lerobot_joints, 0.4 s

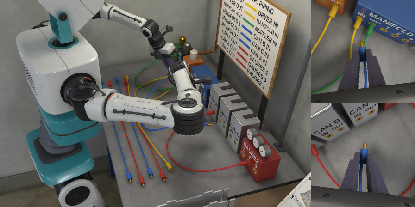R joints 100 55 -104 119 -111 83 -61, 483 -270 969, 35 -18 -92, -75 -64 -17, 14. L joints 96 30 -100 95 76 -64 87, 580 79 974, 40 -17 -90, 25 -92 29, 14. Torso joints 392. Base. Camera -178 -1025 1815, 40 68 -61, 86 -51 0
{"right_j1.pos": 100.5, "right_j2.pos": 54.5, "right_j3.pos": -104.4, "right_j4.pos": 119.5, "right_j5.pos": -111.1, "right_j6.pos": 82.9, "right_j7.pos": -61.1, "right_grip.pos": 11, "left_j1.pos": 96.1, "left_j2.pos": 30.4, "left_j3.pos": -100.0, "left_j4.pos": 94.8, "left_j5.pos": 76.2, "left_j6.pos": -63.7, "left_j7.pos": 87.3, "left_grip.pos": 11, "t1.pos": 392.5, "forward.pos": 0.0, "left.pos": 0.0, "turn_left.pos": 0.0}

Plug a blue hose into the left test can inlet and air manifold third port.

{"right_j1.pos": 97.8, "right_j2.pos": 50.8, "right_j3.pos": -103.5, "right_j4.pos": 114.4, "right_j5.pos": -113.4, "right_j6.pos": 71.2, "right_j7.pos": -74.6, "right_grip.pos": 0, "left_j1.pos": 91.8, "left_j2.pos": 27.7, "left_j3.pos": -98.4, "left_j4.pos": 88.7, "left_j5.pos": 80.9, "left_j6.pos": -53.7, "left_j7.pos": 70.7, "left_grip.pos": 0, "t1.pos": 392.6, "forward.pos": 0.2, "left.pos": 0.1, "turn_left.pos": 0.0}
